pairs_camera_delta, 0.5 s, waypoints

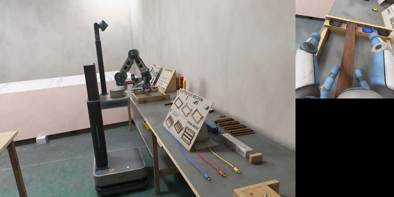R -38 -100 2405, -15 49 86, 92 40 -6, 127, tips 0 -93 157, 93 0 158, 0 53 157, -33 0 158. Base. Camera 597, -7 -97 -25

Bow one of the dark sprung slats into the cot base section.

position x=-4 y=-32 z=-10 rotation rx=+3.2 ry=+0.0 rz=-0.8 grip=-1 thumb thumb_x=+0 thumb_y=+0 thumb_z=+0 index index_x=+0 index_y=+0 index_z=+0 middle middle_x=+0 middle_y=-1 middle_z=+0 ring ring_x=+0 ring_y=+0 ring_z=+0 | base forward=+0 left=+0 turn_left=+0.0
